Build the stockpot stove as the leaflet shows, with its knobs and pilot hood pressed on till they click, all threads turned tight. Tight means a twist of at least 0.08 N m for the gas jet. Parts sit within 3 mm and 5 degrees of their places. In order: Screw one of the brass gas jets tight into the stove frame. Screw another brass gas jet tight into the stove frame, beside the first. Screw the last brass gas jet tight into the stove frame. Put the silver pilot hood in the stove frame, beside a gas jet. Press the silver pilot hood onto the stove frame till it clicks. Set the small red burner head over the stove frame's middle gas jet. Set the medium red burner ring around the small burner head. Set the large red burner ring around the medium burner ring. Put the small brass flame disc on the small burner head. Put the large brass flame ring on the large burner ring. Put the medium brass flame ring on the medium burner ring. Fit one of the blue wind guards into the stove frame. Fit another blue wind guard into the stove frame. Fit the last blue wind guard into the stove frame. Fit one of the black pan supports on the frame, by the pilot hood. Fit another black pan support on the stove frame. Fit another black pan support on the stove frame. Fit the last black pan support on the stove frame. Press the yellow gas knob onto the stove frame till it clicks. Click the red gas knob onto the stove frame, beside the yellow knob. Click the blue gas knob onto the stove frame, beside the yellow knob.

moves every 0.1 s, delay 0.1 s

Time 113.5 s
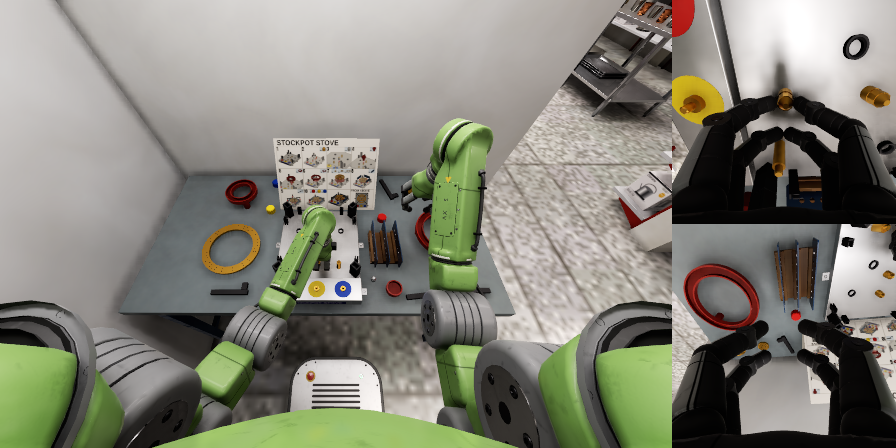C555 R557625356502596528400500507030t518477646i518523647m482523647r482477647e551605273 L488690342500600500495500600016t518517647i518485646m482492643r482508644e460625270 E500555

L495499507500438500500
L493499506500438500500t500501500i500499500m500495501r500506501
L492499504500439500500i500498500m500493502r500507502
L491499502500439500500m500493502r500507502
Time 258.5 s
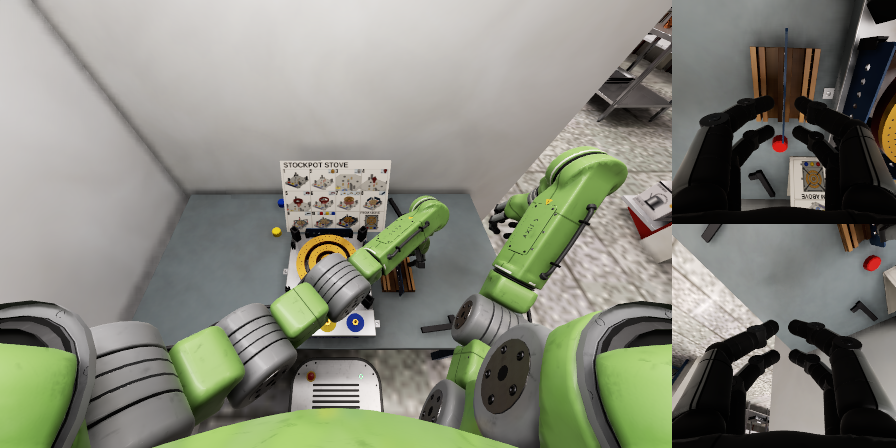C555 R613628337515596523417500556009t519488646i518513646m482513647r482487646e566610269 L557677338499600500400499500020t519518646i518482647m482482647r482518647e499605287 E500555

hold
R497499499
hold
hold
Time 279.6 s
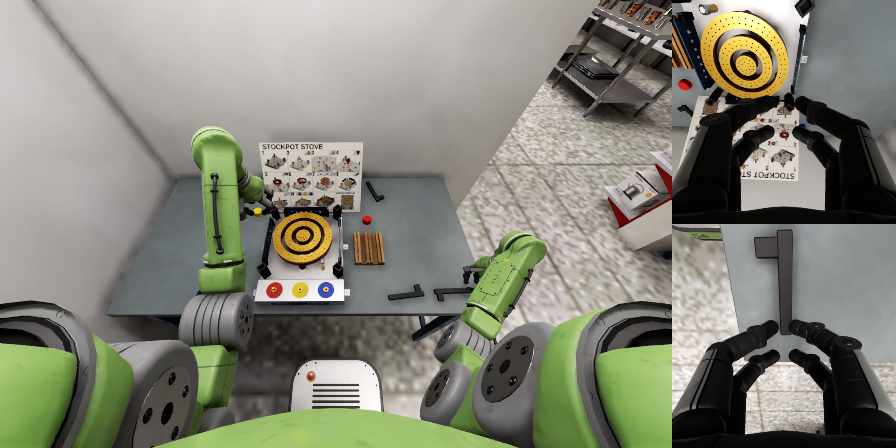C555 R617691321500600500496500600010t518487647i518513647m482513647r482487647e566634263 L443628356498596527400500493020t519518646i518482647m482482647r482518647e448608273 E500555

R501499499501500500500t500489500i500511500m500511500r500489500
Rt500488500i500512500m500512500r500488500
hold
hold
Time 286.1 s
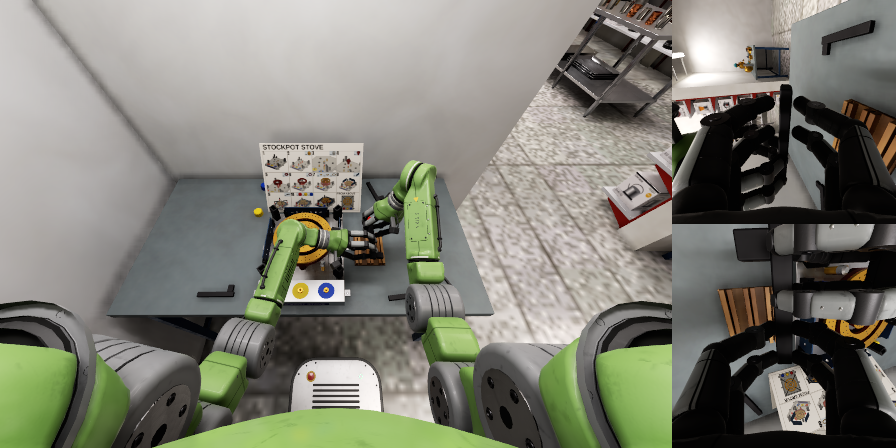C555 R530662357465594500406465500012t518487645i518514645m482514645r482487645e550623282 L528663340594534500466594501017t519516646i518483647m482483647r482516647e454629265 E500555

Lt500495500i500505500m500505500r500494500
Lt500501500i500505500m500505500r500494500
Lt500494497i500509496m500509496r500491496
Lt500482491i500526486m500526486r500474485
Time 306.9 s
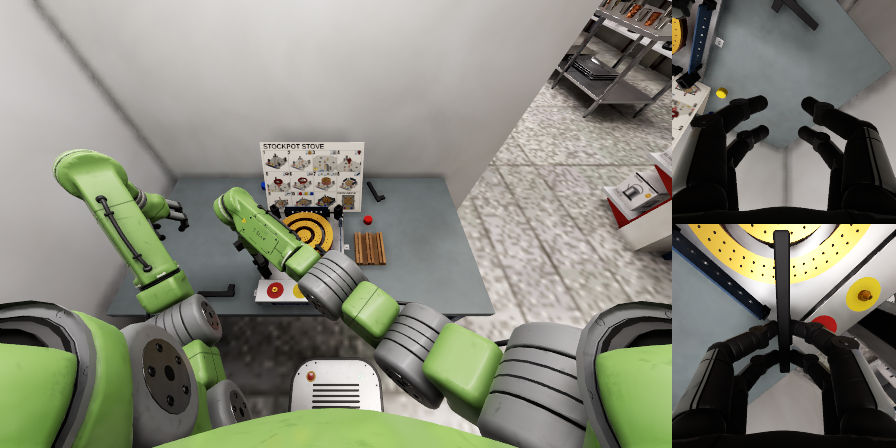C555 R440670337500600500571500429005t518490646i518511646m482511646r482490646e499602287 L388628337485596523417500444034t518525646i518475646m482475646r482525646e434610269 E500555

hold
R501505498501500499500
R501512498
R501514498501499499500
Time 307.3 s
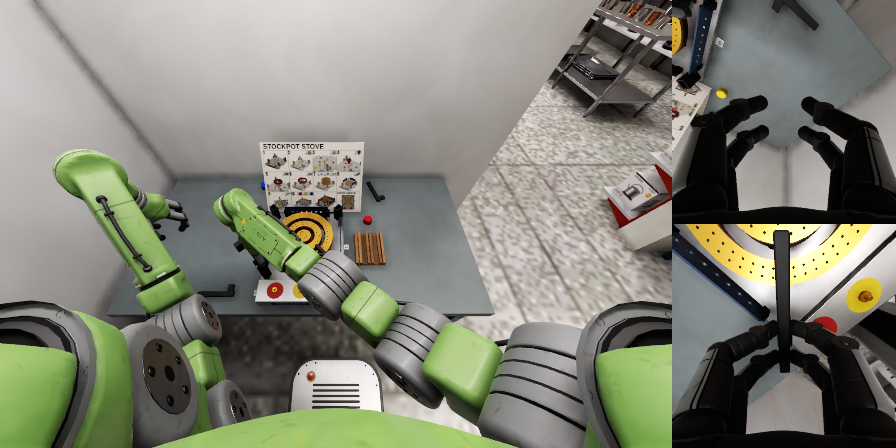C555 R440672337501600500571500429005t518490646i518511646m482511646r482490646e498602287 L388628337485596523417500444034t518525646i518475646m482475646r482525646e434610269 E500555

R501510498
R501506498
hold
hold
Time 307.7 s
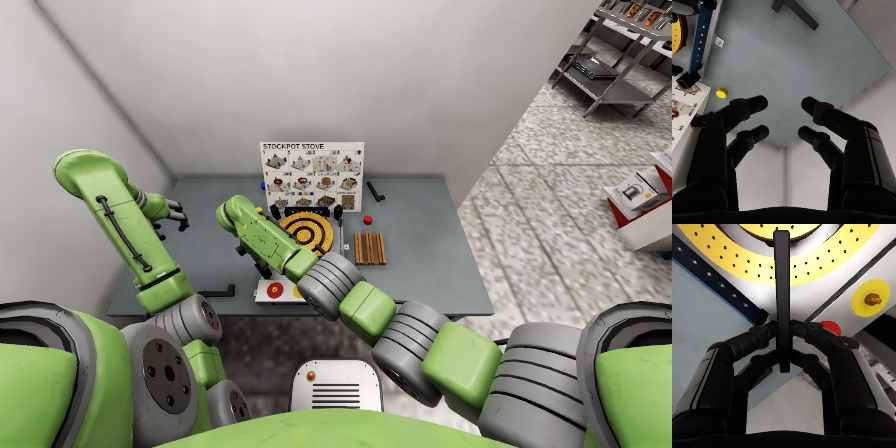C555 R440676337501600501571500430005t518490646i518511646m482511646r482490646e498603287 L388628337485596523417500444034t518525646i518475646m482475646r482525646e434610269 E500555

hold
hold
hold
R502498498
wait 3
R501503499
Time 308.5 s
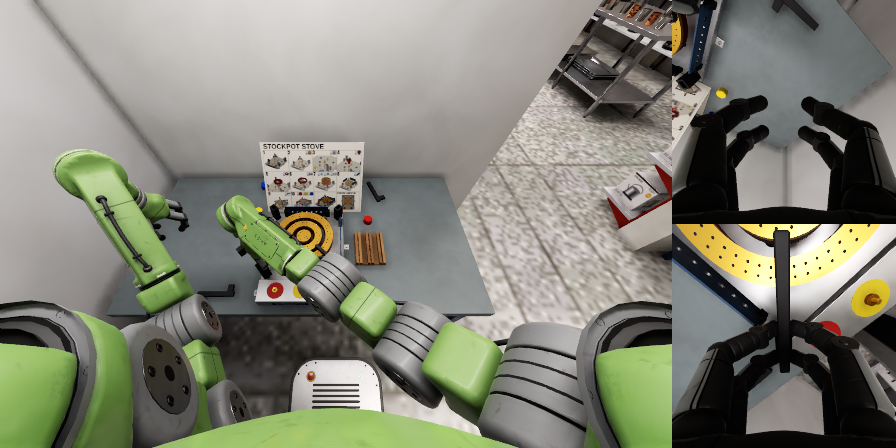C555 R440676337501600501571500430005t518490646i518511646m482511646r482490646e498604287 L388628337485596523417500444034t518525646i518475646m482475646r482525646e434610269 E500555

R501508499
R501509499
R501507499
hold
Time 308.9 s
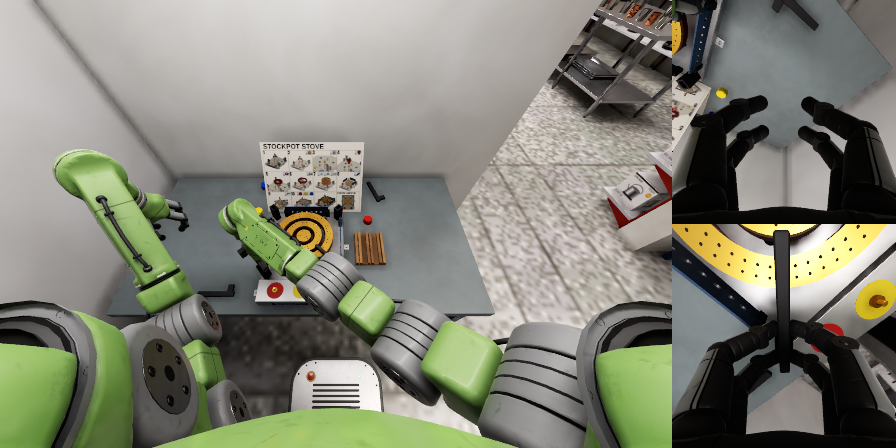C555 R440679337501600501571500430005t518490646i518511646m482511646r482490646e498604287 L388628337485596523417500444034t518525646i518475646m482475646r482525646e434610269 E500555

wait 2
Rt500522488i500466478m500466479r500533479 Lt500501500i500499500m500499500r500501500
Rt500508497i500487495m500487495r500513495
Rt500499500i500501500m500500501r500500501
Rt500499500m500501500r500499500 Lr500501500
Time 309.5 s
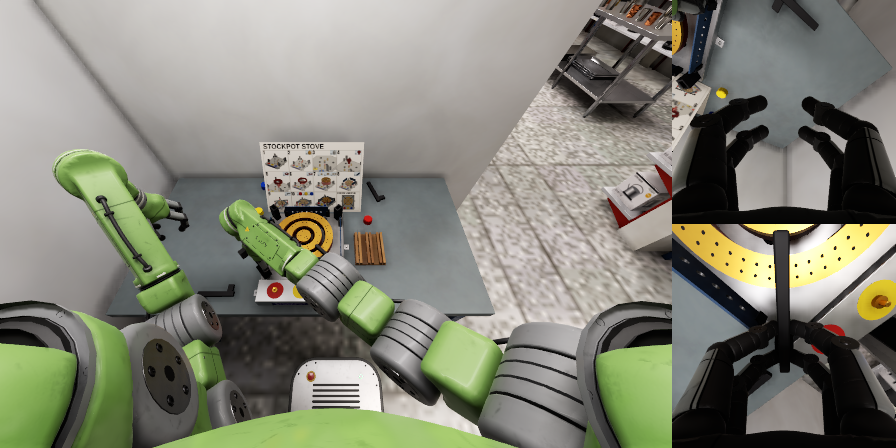C555 R440681337501600501571500430006t518489646i518511646m482511646r482489646e498604287 L388628337485596523417500444035t518526646i518475646m482475646r482525647e434610269 E500555

Rt500499499i500501499m500501499r500499499
Rt500498499i500501499m500501499r500499499
Rt500495499i500505499m500505499r500495499
Rt500494501i500506500m500506500r500494500
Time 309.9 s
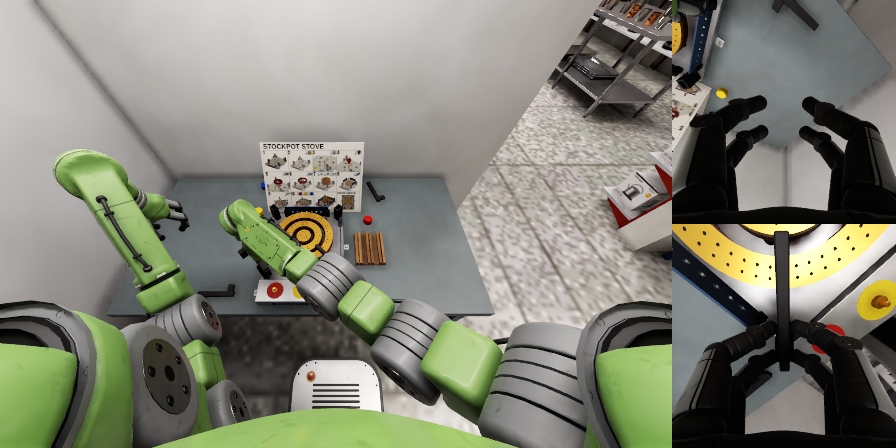C555 R440680337501600501571500430011t518487646i518514646m482513647r482487647e498604287 L388628337485596523417500444036t518526646i518474646m482474646r482526647e434610269 E500555

Rt500496501
Ri500502501
R502497498m500501500r500499500 L501501498500499500500
R503487499500501500500e499499500 L500511495499494498500e502499495
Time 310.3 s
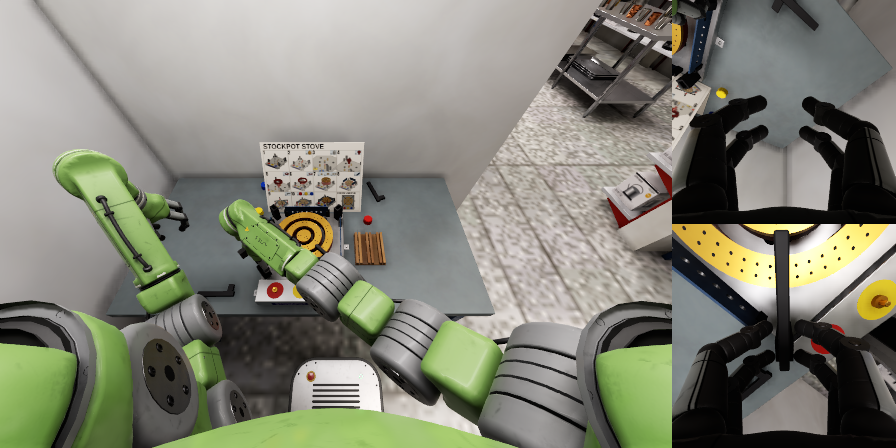C555 R440680337501600501571500430022t518481646i518519646m482519646r482481646e498604287 L388628337485596523417500444036t518526646i518474646m482474646r482526647e434610269 E500555

R506474499501503501500e500499501 L499525491499489496500e504503491
R517458502503509502500 L498541485498482493500
R530450502505516503500 L497553481498476492500
R538443503506521504500 L496559479497473492500
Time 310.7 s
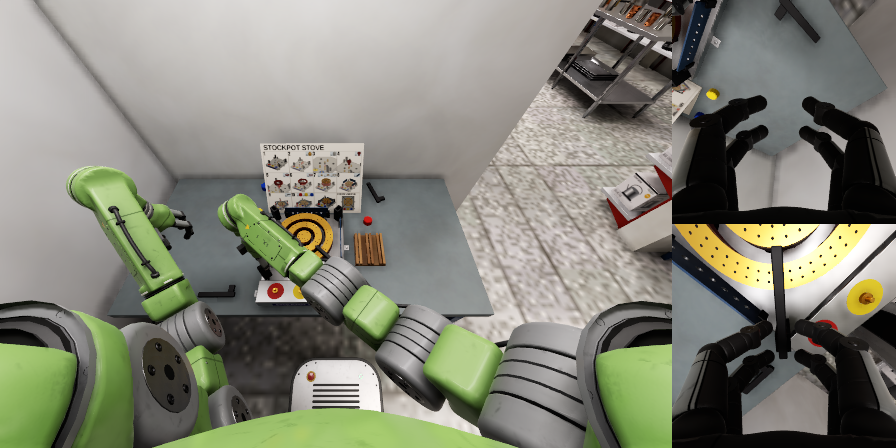C556 R441675337501600501569501428022t518481646i518519647m482519646r482481646e501607285 L387637335487597520423503436036t518526646i518474646m482474646r482526647e435613266 E500555

R541439504506523504500 L496560479496473492500
R542439505505524505500 L495560479496472493500
R543441506504525505500 L495561480496472494500
R550449507504529505500 L495560480495472494500
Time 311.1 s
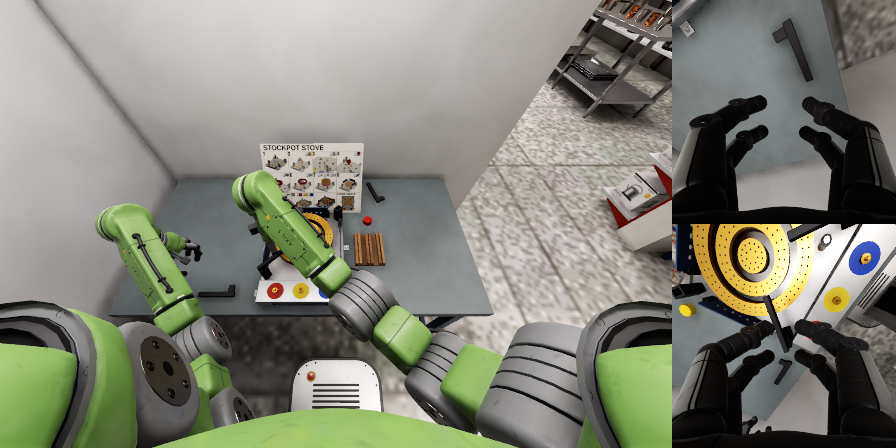C555 R458648340494599512541513410022t518481646i518519647m482519646r482481646e513608280 L384665326494599510458506409036t518526646i518474646m482474646r482526647e436621262 E500555

R558459509503534505500 L496556481495474495500e497516498
R566474510501538506500 L497546484496479497500
R571485510500541506500 L498532488497485498500
R573494510499542506500e532497489 L500516493499492499500e498503501
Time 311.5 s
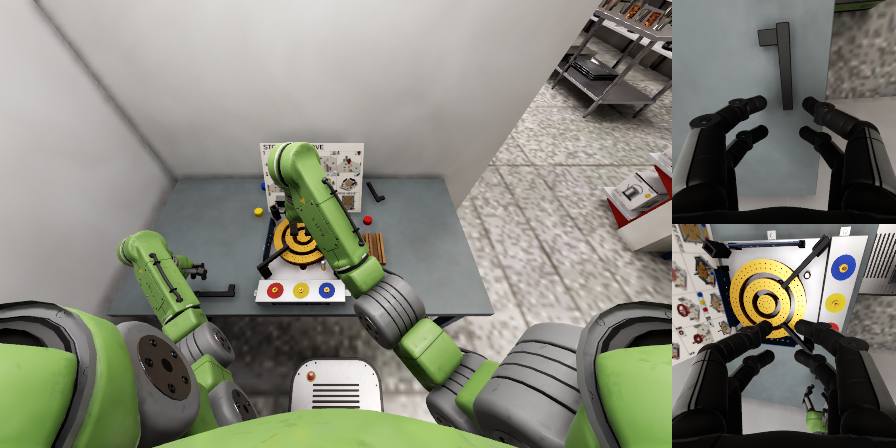C555 R480630344493598520495519402022t518481646i518519647m482519646r482481646e526606277 L383687318499600501494501400036t518526646i518474646m482474646r482526647e436626260 E500555

R574499511499542506500 L501505497500497500500
R574500511500543506500 L501499499
R573501510500543506500
R573500511501543506500
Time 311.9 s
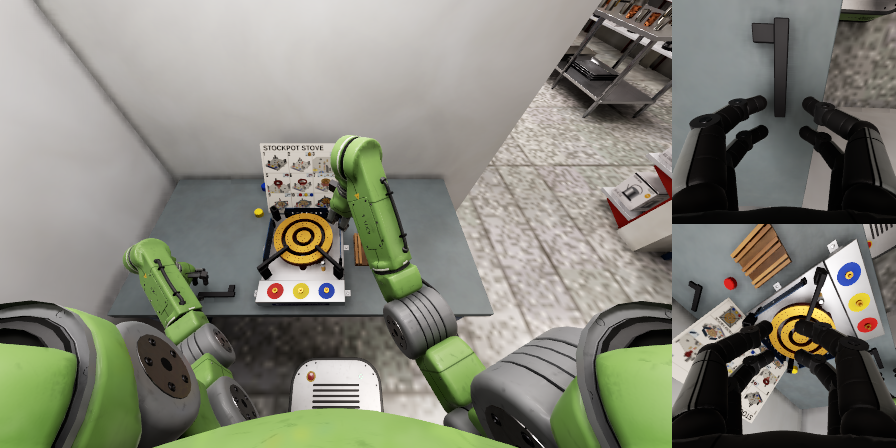C555 R509630349495597523439516422022t518481646i518519647m482519646r482481646e538608273 L382693316500600500501500400036t518526646i518474646m482474646r482526647e435628260 E500555

R574501511501542507500
R573500511501542508500e521504503 Le500501500
R570500510502540508500e520501504
R559500508502533506500e516500504
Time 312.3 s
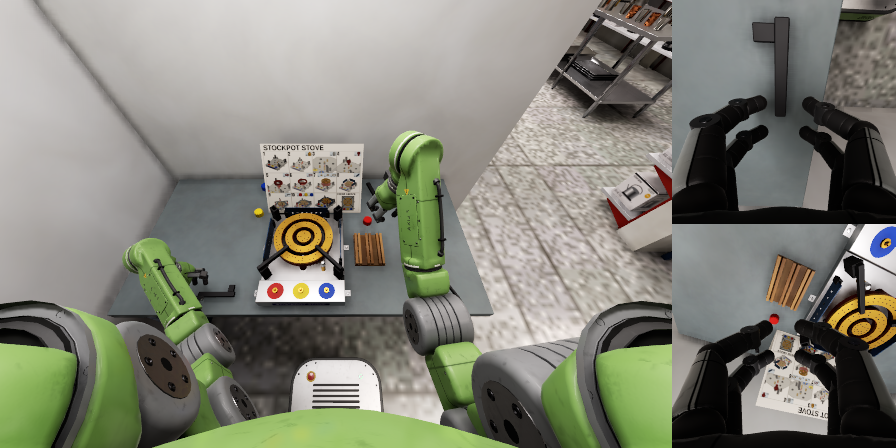C555 R539630353499597526405507470022t518481646i518519647m482519646r482481646e547612273 L382693317500600500501500400036t518526646i518474646m482474646r482526647e435628260 E500555

R544500505502525504500e512501505
R523499502501514502500
R508500500
hold
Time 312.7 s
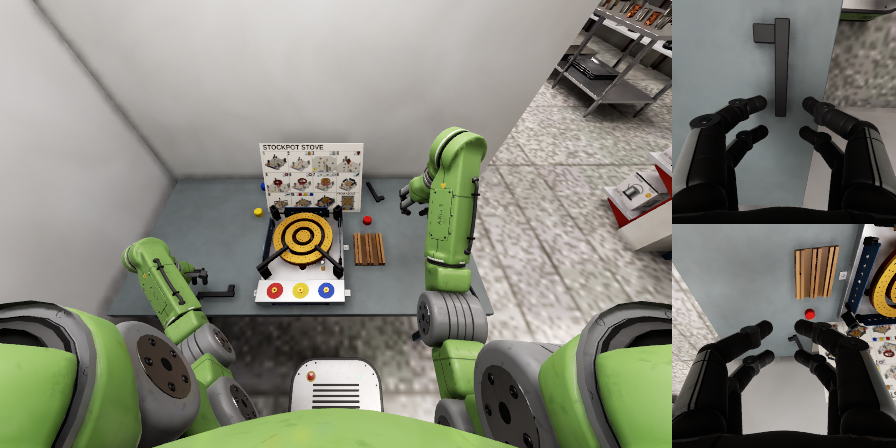C555 R557629356501596527400499507022t518481646i518519647m482519646r482481646e551611274 L382692317500600500501500400036t518526646i518474646m482474646r482526647e435628260 E500555

hold
hold
hold
hold
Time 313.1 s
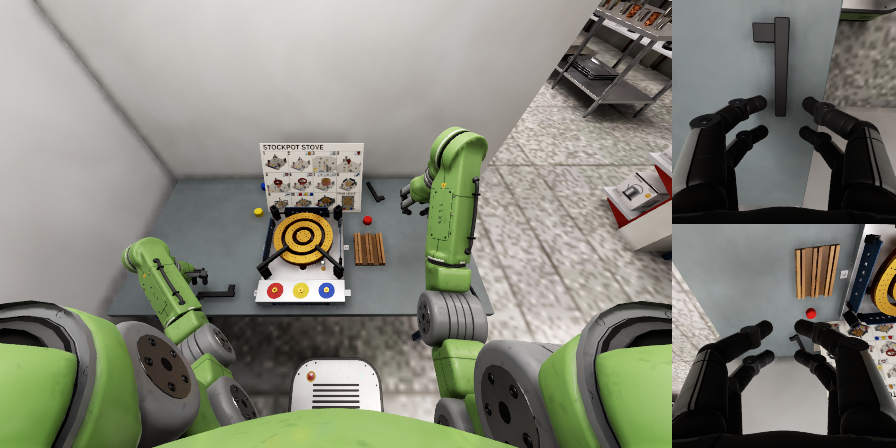C555 R558629356502596528400500507022t518481646i518519647m482519646r482481646e552611275 L382692317500600500501500400036t518526646i518474646m482474646r482526647e435628260 E500555

R500501499 L502499499
hold
hold
hold
L499510501
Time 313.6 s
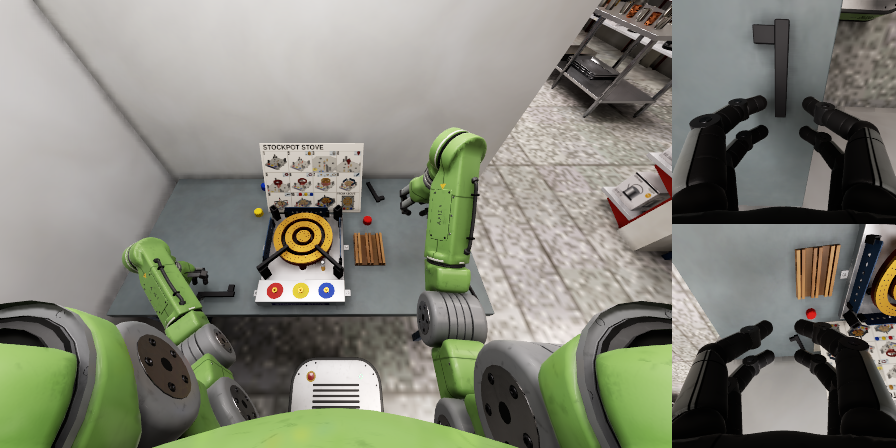C555 R557630356502596527400500507022t518481646i518519647m482519646r482481646e552611275 L382692317500600500501500400036t518526646i518474646m482474646r482526647e435628260 E500555

L498521503
L498528503
L498528502500501501500
L499523500
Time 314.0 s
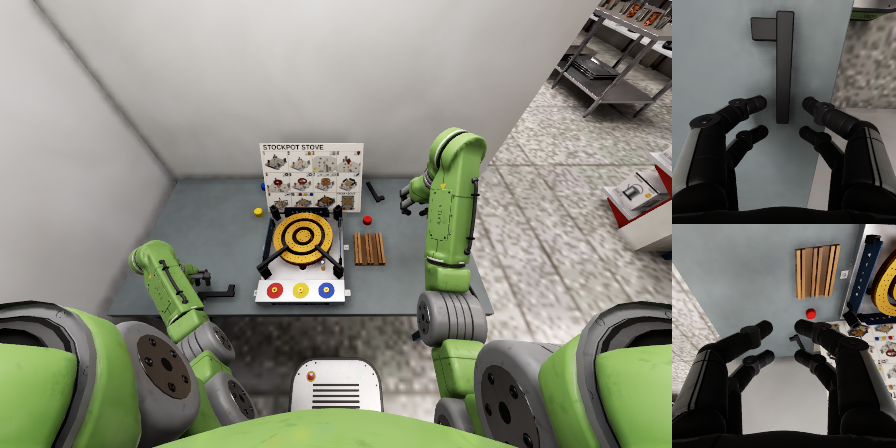C555 R557630356502596528400500507022t518481646i518519647m482519646r482481646e552611275 L381699318501600500501500400036t518526646i518474646m482474646r482526647e434629262 E500555

R501499498 L500516499
L501508498
hold
hold
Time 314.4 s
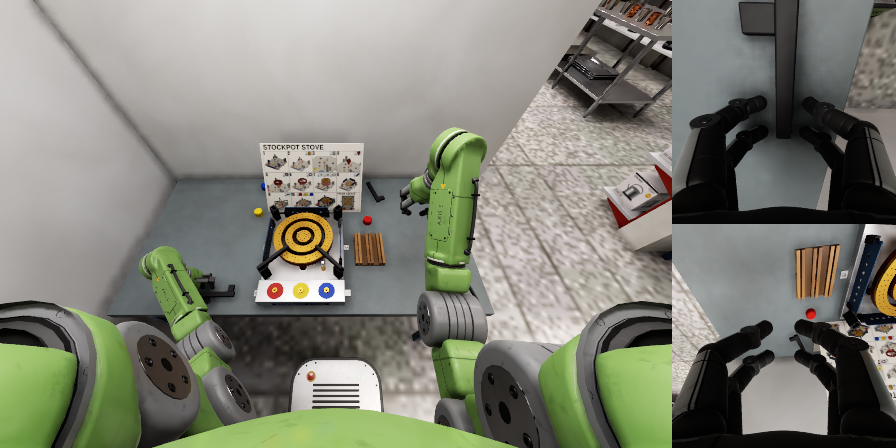C555 R557629356502596528400500507022t518481646i518519647m482519646r482481646e552611274 L381707318500600500500500400036t518526646i518474646m482474646r482526646e433631262 E500555

hold
Rt500497500i500503500m500503500r500497500 Lt500498500i500502500m500502500r500498500
Rt500495500i500505500m500505500r500495500 Lt500492500i500507500m500508500r500492500
Lt500489500i500511500m500511500r500488500
Lt500489500i500511500m500512500r500488500
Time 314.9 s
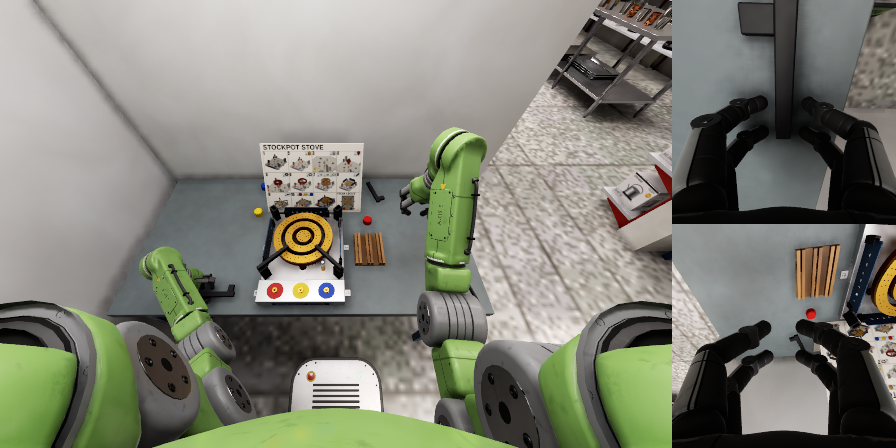C555 R557629356502596527400500507027t518479646i518521647m482521646r482479646e552611274 L381707318500600500500500400031t518523646i518476646m482477646r482524646e433631262 E500555

Lt500495500i500505500m500504500r500495500
Lt500493497i500510496m500511496r500489496
Lt500483491i500525487m500525487r500475487
Lt500475485i500536478m500537477r500464477
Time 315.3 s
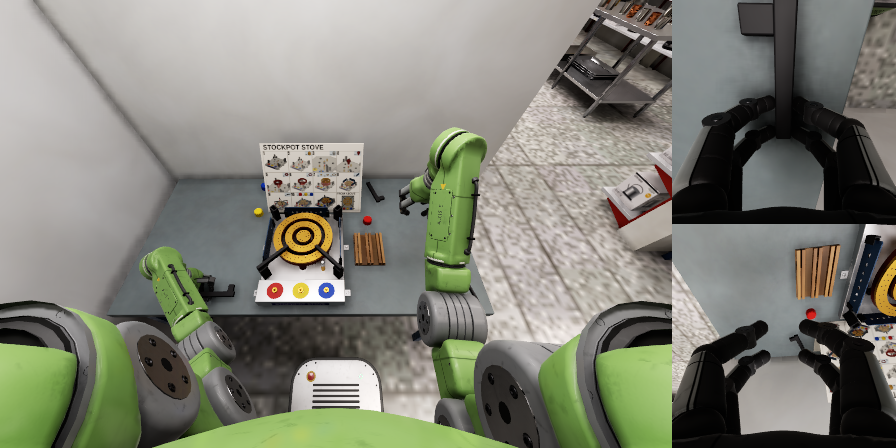C555 R557629356502596528400500507032t518476646i518524647m482524646r482476646e552611274 L381707318500600500500500400015t518515647i518484646m482484647r482515647e433631262 E500555

R499501499499500501500 L500497500r500465478
R490510500496498505500e500496503 L500487500t500476487m500535479r500466479e499500501
R480521501492496510500 L500474500
R468534502487494517500 L501457500
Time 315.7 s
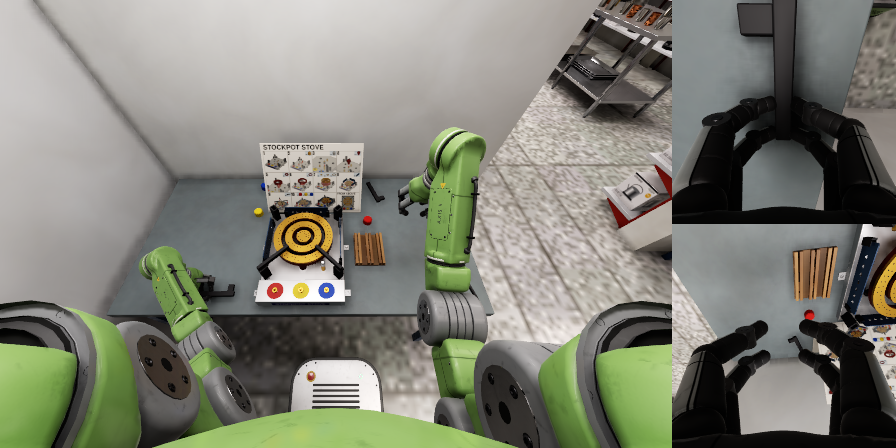C555 R556631356499597525400498506032t518476646i518524647m482524646r482476646e552611275 L381705318500600500500500400011t518513645i518485645m482486645r482513645e434631262 E500555

R460541503485493521500 L501442499
R464537503486494520500 L502432501500499499500
R473528501490496515500 L505430503500498498500
R485515500495498509500 L517436512499494494500
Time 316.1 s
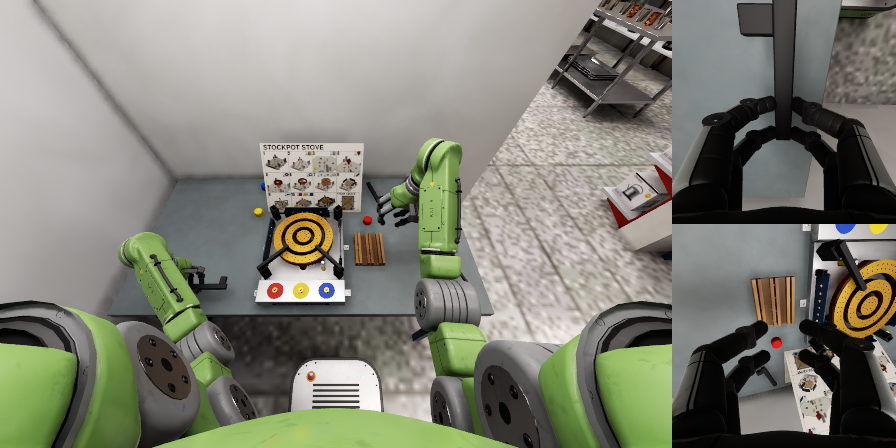C555 R540646357474596505404473500032t518476646i518524647m482524646r482476646e552613282 L382684318499600500501500400011t518513645i518485645m482486645r482513645e434626261 E500555

L531447522499489490500
R500499498 L544466532498485487500
L552484538497482485500
L557495541496481483500
